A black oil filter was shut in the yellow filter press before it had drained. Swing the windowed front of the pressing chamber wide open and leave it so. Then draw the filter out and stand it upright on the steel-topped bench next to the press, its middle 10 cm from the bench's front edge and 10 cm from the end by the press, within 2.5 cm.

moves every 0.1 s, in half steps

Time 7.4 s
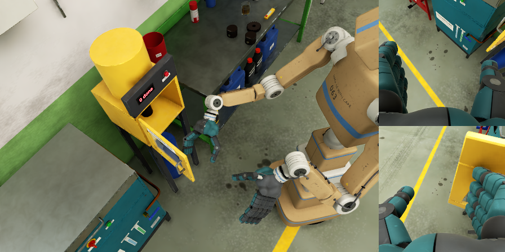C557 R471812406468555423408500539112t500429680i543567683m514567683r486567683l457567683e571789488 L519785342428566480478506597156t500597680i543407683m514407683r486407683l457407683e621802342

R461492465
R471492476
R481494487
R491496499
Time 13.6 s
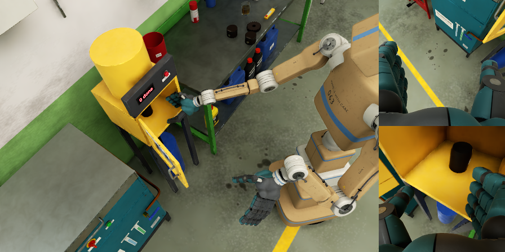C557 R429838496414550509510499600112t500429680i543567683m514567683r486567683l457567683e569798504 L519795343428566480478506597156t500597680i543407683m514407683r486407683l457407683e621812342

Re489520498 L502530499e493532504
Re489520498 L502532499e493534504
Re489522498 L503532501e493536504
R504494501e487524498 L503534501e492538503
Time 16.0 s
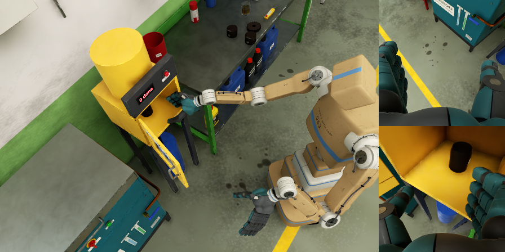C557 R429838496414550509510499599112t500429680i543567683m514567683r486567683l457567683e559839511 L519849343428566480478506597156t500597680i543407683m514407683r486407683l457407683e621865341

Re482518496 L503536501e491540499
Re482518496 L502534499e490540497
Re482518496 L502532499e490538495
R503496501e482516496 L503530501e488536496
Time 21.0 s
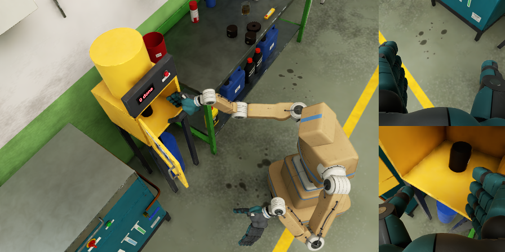C557 R429837496414549509510499599112t500429680i543567683m514567683r486567683l457567683e533869509 L519922343428566480478506597156t500597680i543407683m514407683r486407683l457407683e617936326

Re485514486 L502540499e492540490
Re485514486 L502540499e493540492
R503496501e485512486 L502538499e490540491
Re486514484 L502536499e490538489
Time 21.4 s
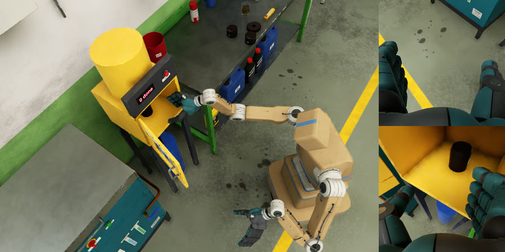C557 R430837496414550509510500599112t500429680i543567683m514567683r486567683l457567683e529871508 L519932343428566480479507597156t500597680i543407683m514407683r486407683l457407683e616943322

Re486514484 L502536499e490538489
Re486514484 L502536499e490536489
Re486514484 L502534499e489536487
R503498503e488514483 L502532499e489532485
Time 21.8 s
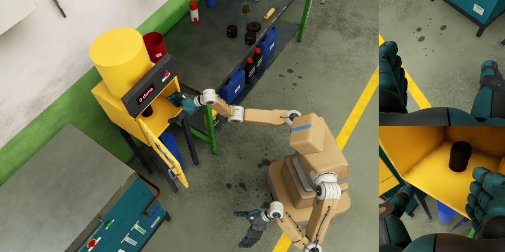C557 R429837496414550509510500599112t500429680i543567683m514567683r486567683l457567683e527874506 L519940343428566480479507597156t500597680i543407683m514407683r486407683l457407683e615950317

Re488512483 L502530499e488530483
Re488512483 L502528499e488528483
Re490510484 L502526499e489526487
Re493510485 L503522501e493526492
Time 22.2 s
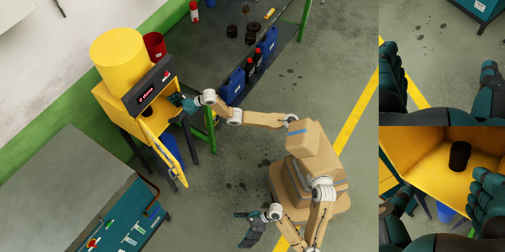C557 R429837496414550509510500599112t500429680i543567683m514567683r486567683l457567683e525875503 L519947343428566480479507597156t500597680i543407683m514407683r486407683l457407683e614954312

R503498501e494510487 L502520499e494524496
Re494510487 L502520499e495522498
Re494510487 L502518499e495522498
Re494508489 L502514499e496520499
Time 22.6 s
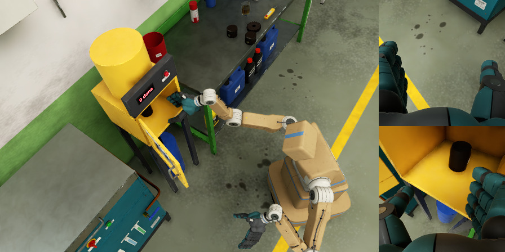C557 R429838496414550509510500599112t500429680i543567683m514567683r486567683l457567683e524876502 L519952343428566480479507597156t500597680i543407683m514407683r486407683l457407683e613957309

R503498501e495508491 L502510499e496518499
Re495508491 L502508499e496518501
L502506499e497516503
R503500501 L502502499e498514505
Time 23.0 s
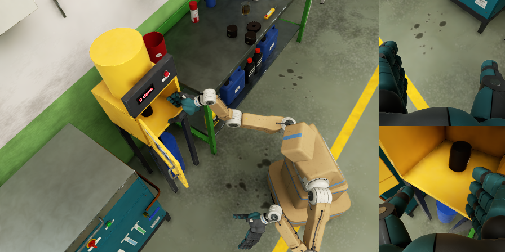C557 R429838496414550509510500599112t500429680i543567683m514567683r486567683l457567683e523876501 L519955343428566480479507597156t500597680i543407683m514407683r486407683l457407683e613958307

R503500501 Le498514507
hold
hold
R482508504500504506500
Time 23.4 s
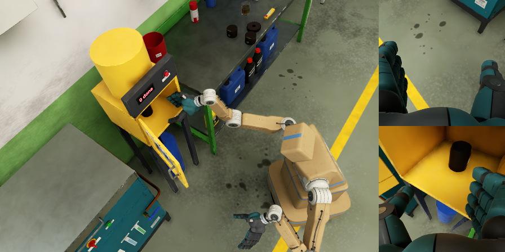C557 R429837496413549509511500599112t500429680i543567683m514567683r486567683l457567683e523877501 L519955343428566480479506598156t500597680i543407683m514407683r486407683l457407683e613958307

R461518509500506513500
R440532516502510518500
R431532526502512525500
R429532535501512529500
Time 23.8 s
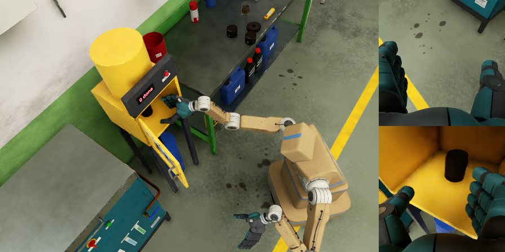C557 R416844500408536517518500598112t500429680i543567683m514567683r486567683l457567683e521886501 L519955343428566480479506598156t500597680i543407683m514407683r486407683l457407683e613958307

R436528543504512530500
R447522548506510530500
R457516548508510529500
R472510541506508523500
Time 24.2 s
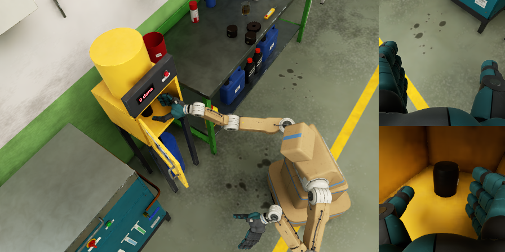C557 R404848510404516525525500597112t500429680i543567683m514567683r486567683l457567683e520898506 L519955343428566480479506598156t500597680i543407683m514407683r486407683l457407683e613957307

R482506529506504517500
R493500515
R500500506501500504500
hold
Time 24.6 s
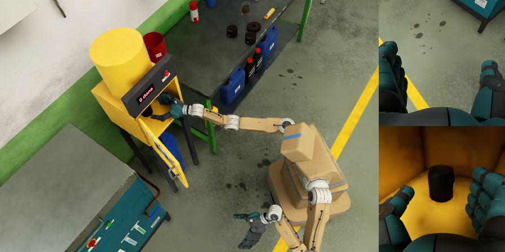C557 R402849513404510526526500597112t500429680i543567683m514567683r486567683l457567683e520902509 L519955343428566480479507598156t500597680i543407683m514407683r486407683l457407683e613958307

hold
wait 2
R500498500
R498500501
R500500500
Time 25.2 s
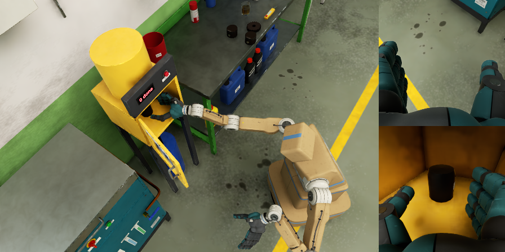C557 R402849513404510526526500597112t500429680i543567683m514567683r486567683l457567683e520902509 L519955343428566480479507598156t500597680i543407683m514407683r486407683l457407683e613958307

hold
hold
R483498506t500502500i500498500m500498500r500498500l500498500
R463498510499500503500t500505500i500495500m500495500r500495500l500495500
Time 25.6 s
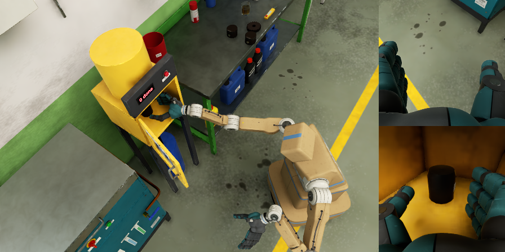C557 R399850514404510526526500597111t500430680i543567683m514567683r486567683l457567683e520901508 L519955343428566480479507598156t500597680i543407683m514407683r486407683l457407683e613958307

R449500513499500504500i500495500m500495500r500495500l500495500
R444500517502498506500t500501500i500499500m500499500r500499500l500499500
R449502517502498506500t500506500i500498500m500498500r500498500l500498500
R462504517500498506500t500502500
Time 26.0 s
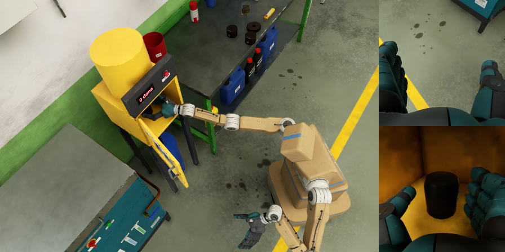C557 R387851517403506525525500597103t500434680i543563683m514563683r486563683l457563683e520892504 L519955343428566480479507598156t500597680i543407683m514407683r486407683l457407683e613958307

R474504511500498506500t500505500i500498500m500498500r500498500l500498500
R482504510t500510500i500495500m500495500r500495500l500495500
R488504508501500504500t500501500i500499500m500499500r500499500l500499500
R494504506501500504500
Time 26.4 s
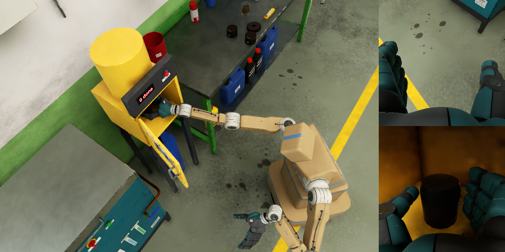C557 R381852519403503524524500597096t500439680i543560683m514560683r486560683l457560683e521885502 L519955343428566480479507598156t500597680i543407683m514407683r486407683l457407683e613958307

R499504503t500496500
hold
hold
hold
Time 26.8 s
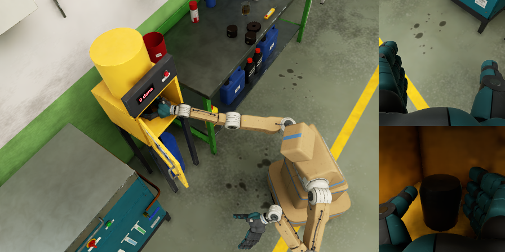C557 R380853519403503524524500597099t500436680i543561683m514561683r486561683l457561683e521883501 L519955343428566480479506598156t500597680i543407683m514407683r486407683l457407683e613958307

Rt500503500i500497500m500497500r500497500l500497500
R511498501t500509500i500491500m500491500r500491500l500491500
Rt500512500i500488500m500488500r500488500l500488500
Rt500512500i500488500m500488500r500488500l500488500
Rt500512500i500489500m500489500r500489500l500489500
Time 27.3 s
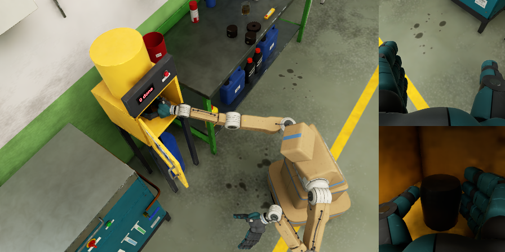C557 R380852519403503524524500597080t500444680i543550683m514550683r486550683l457550683e521883501 L519955343428566480479507598156t500597680i543407683m514407683r486407683l457407683e613958307

Rt500505500i500495500m500495500r500495500l500495500
Rt500501500i500499500m500499500r500499500l500499500
R511500502t500509499i500497500m500498500r500498500l500498500
Rt500518497i500494499m500494499r500494499l500494499
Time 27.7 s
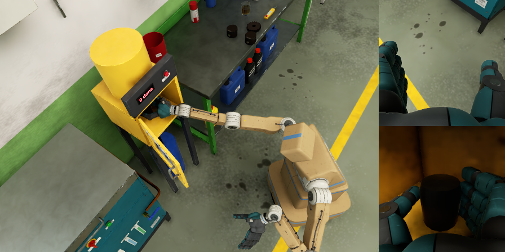C557 R380852518403503524524500597075t500446680i543547684m514547684r486547684l457547684e521883501 L519955343428566480479506598156t500597680i543407683m514407683r486407683l457407683e613958307

Rt500526496i500490499m500490499r500491499l500491499
Rt500524496
Rt500524496i500489498m500489498r500489498l500489498
hold
Ri500489499
Rr500489499l500489499
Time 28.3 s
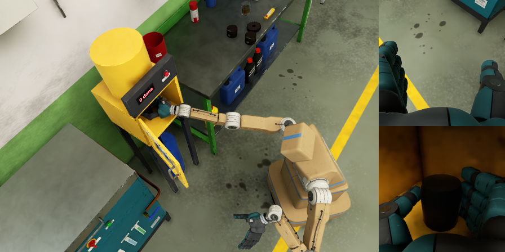C557 R381852518403503524524500597072t500448680i543546683m514546683r486546683l457546683e521883501 L519955343428566480479506598156t500597680i543407683m514407683r486407683l457407683e613958307

R513498500
R523486494500504500500
R535474484500512500500
R554464465499520503500
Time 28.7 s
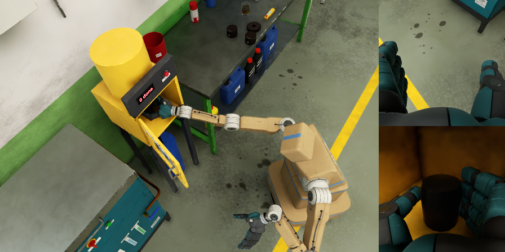C557 R384851516405504530530500596072t500449680i543546683m514546683r486547683l457547683e521887500 L519955343428566480479507598156t500597680i543407683m514407683r486407683l457407683e613958307

R574458450499526503500
R587470445501528502500
R595478449501530502500
R599490456501530502500
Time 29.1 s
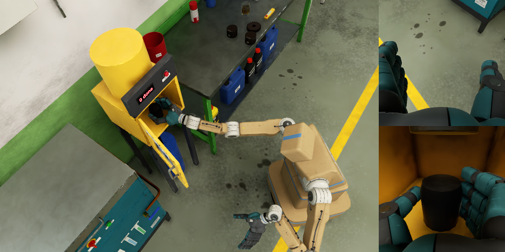C557 R403846505413503548548500588072t500449680i543546683m514546683r486547683l457547683e519898493 L519955343428566480479507598156t500597680i543407683m514407683r486407683l457407683e613958307

R603490461501528502500
R604492471500526500500
R605492481498526501500
R607494491498528501500
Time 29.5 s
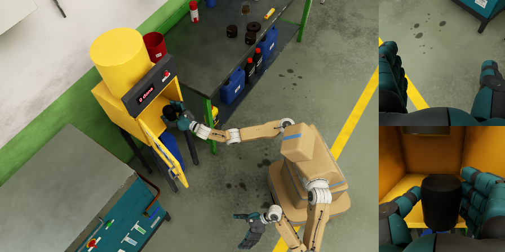C557 R425846500423502564564500577072t500449680i543546683m514546683r486547683l457547683e519907485 L519955343428566480479506598156t500597680i543407683m514407683r486407683l457407683e613958307

R606494502500528500500
R605492517500528500500
R602490533500528500500
R593490551500530500500
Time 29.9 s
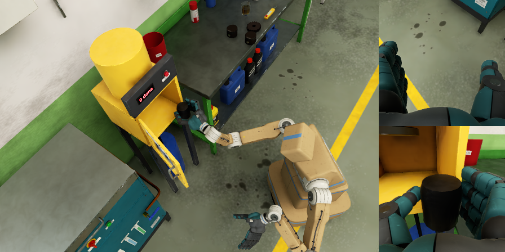C557 R447846504437502577577500563072t500449680i543546683m514546683r486547683l457547683e520913481 L519955343428566480479506598156t500597680i543407683m514407683r486407683l457407683e613958307

R583490565500532500500
R573490579498532501500
R563488586498530501500
R555488593500530500500
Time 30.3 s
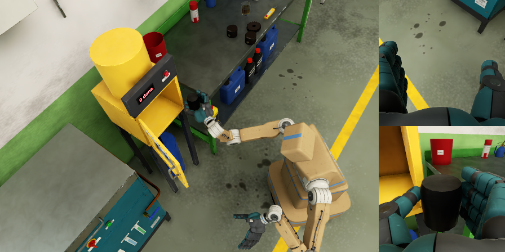C557 R461845520455502589589500545072t500449680i543546683m514546683r486547683l457547683e520914487 L519955343428566480479506598156t500597680i543407683m514407683r486407683l457407683e613958307

R550486597500528500500
R544486599500528500500
R540486600500526500500
R539490601500526500500
